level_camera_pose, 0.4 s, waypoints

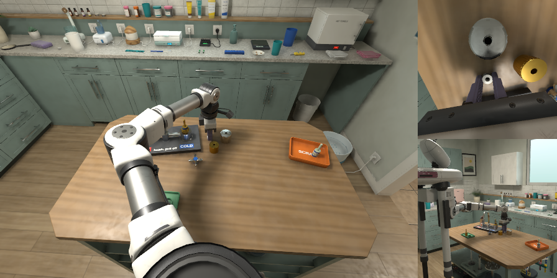R 4 593 600, 1 100 0, 7 0 -100, 22. Base. Head -4 46. Camera 1458, 0 72 70, 100 0 0
R501648400501600500507500400022 B500500500 E500500

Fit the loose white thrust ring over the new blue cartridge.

R495625399500600501518501402018
